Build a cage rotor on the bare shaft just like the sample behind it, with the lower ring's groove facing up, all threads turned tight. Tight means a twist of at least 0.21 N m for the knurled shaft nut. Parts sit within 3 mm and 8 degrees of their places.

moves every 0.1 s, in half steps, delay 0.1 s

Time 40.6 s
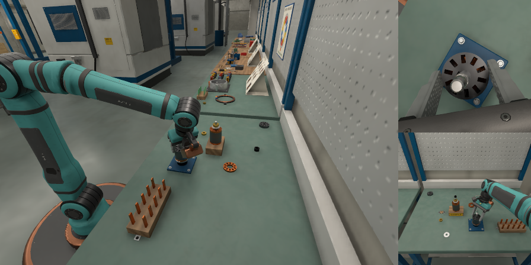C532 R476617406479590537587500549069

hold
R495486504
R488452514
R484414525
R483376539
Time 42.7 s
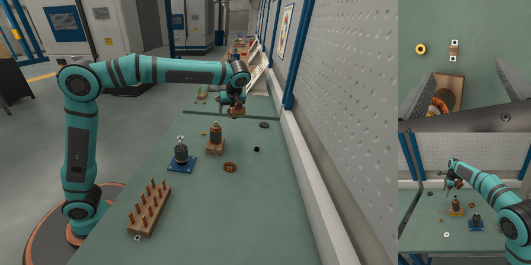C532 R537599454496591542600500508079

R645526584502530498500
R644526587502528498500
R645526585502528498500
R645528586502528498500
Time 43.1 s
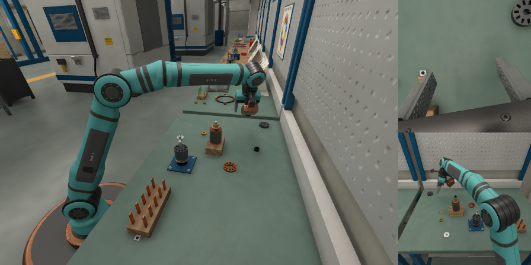C532 R559603468503591542600501493079

R640532583502528498500
R633544580502526498500
R617564570500524498500
R592590555500518500500
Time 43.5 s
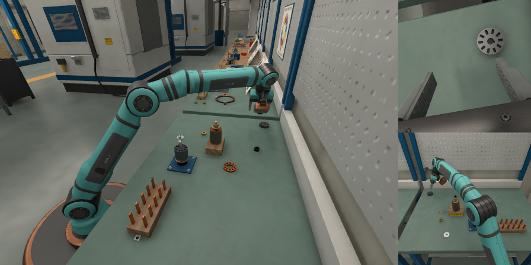C532 R581608481509591541598500478079

R564604540502514500500
R537604521
R517584507
R505552503
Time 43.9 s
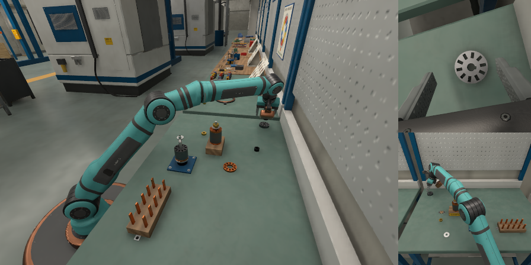C532 R594623488512591540595501470079

hold
R497504499
R497498499
hold
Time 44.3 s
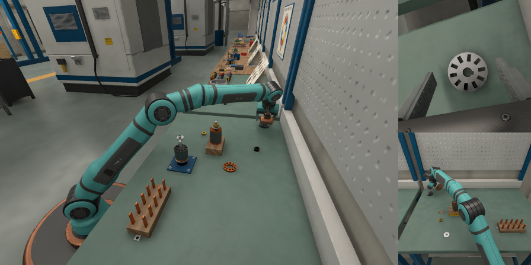C532 R595630489513590541595500470079

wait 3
R498494501
hold
hold
R497496499
hold
hold
R500512500
R500526500
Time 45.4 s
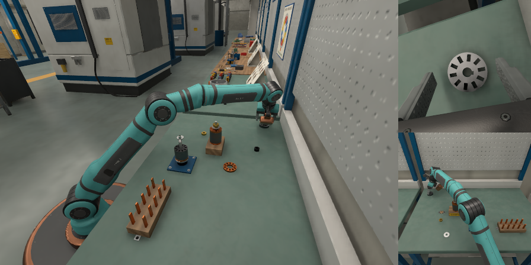C532 R595630489513590541595500469079

R500538500
R500538500
R497526499
hold
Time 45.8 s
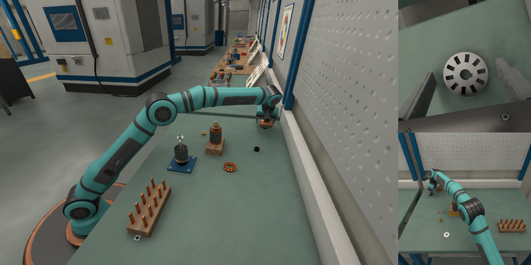C532 R595635489513590541595500470079

hold
hold
hold
R498498501500500500471
hold
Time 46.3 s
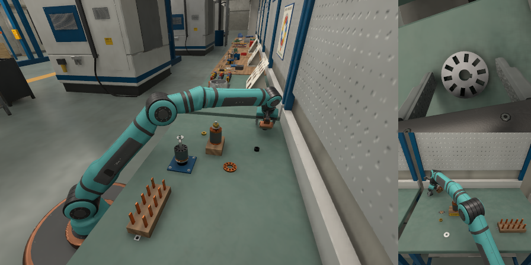C532 R595637489513590541595500470079

hold
hold
R491484490500492500500
R479460473500480500500
R461442443500458500500
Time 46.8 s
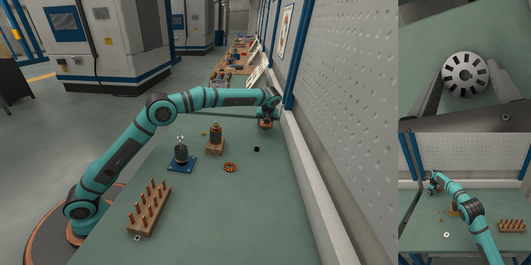C532 R595637489513590541595500470058

R439434411500434500500
R423442387500414500500
R414452375500404500500
R411454368500400500500
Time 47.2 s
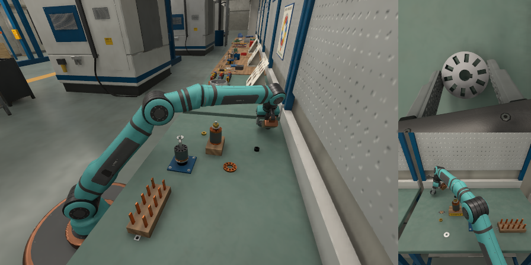C532 R588629478501591542600500498058

R410454365500398500500
R410454366500396502500
R407454366499396502500
R401454370499394502500
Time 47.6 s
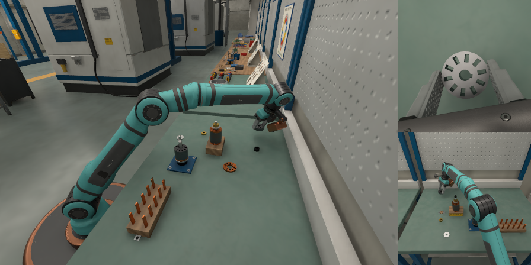C532 R575622458480591537587499549058

R397454375499394502500
R389452384499394501500
R384454392498394501500
R378452400498392501500
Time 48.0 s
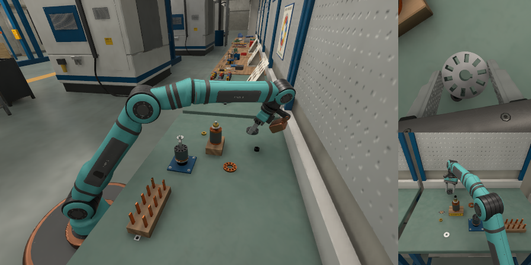C532 R560616438463591520547500588058

R372452406500392500500
R366452418500392500500
R361452427498392502500
R355452436498394502500
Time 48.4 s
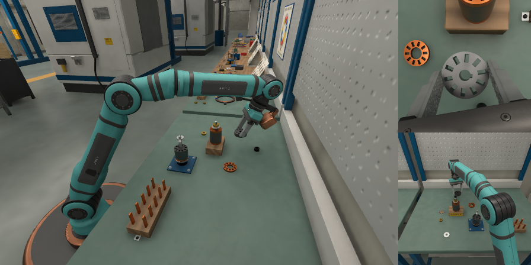C532 R541610424459591497492499600058

R352454446498394502500
R349454453500396500500
R347454459500396500500
R346454462500396500500
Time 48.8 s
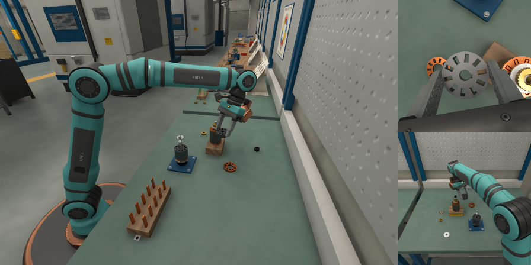C532 R519603415466591475440500580058

R346456465500398500500
R348456464500398500500
R351458466500400500500
R369470471500414500500
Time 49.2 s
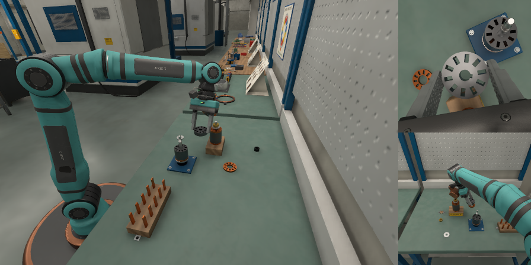C532 R495597409485591461407500536058

R398494478500434500500
R436510486500460500500
R468514492500480500500
R486506495500492500500
